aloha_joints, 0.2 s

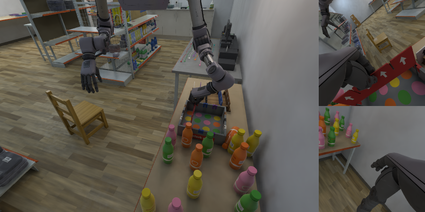R joints -42 12 135 10 -52 8, 266 -275 1066, 4 11 -99, 100 4 5, 96, tips 15 -12 123, 26 105 124, 5 106 125, -16 106 122, -40 102 103. L joints -4 18 91 57 -103 -108, 290 278 943, -5 -8 -100, 37 92 -10, 0, tips 15 -40 123, 21 -52 126, 5 -52 125, -12 -42 56, -28 -39 51. Torso joints 719. Base. Camera 1009 70 1496, -78 -1 -62, 1 100 -2
[-0.065, 0.310, 1.580, 1.002, -1.796, -1.886, 0.00, 0.015, -0.040, 0.123, 0.021, -0.052, 0.126, 0.005, -0.052, 0.125, -0.012, -0.042, 0.056, -0.028, -0.039, 0.051, -0.731, 0.204, 2.357, 0.173, -0.914, 0.132, 1.00, 0.015, -0.012, 0.123, 0.026, 0.105, 0.124, 0.005, 0.106, 0.125, -0.016, 0.106, 0.122, -0.040, 0.102, 0.103, 0.719, 0.000, 0.000, 0.000]

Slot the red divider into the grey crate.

[-0.056, 0.301, 1.547, 0.987, -1.790, -1.904, 0.00, 0.019, -0.068, 0.109, 0.019, -0.033, 0.117, 0.005, -0.038, 0.117, -0.011, -0.041, 0.056, -0.027, -0.039, 0.051, -0.731, 0.204, 2.357, 0.173, -0.914, 0.131, 1.00, 0.015, -0.012, 0.123, 0.026, 0.105, 0.124, 0.005, 0.106, 0.125, -0.016, 0.106, 0.122, -0.040, 0.102, 0.103, 0.719, 0.000, 0.000, 0.000]
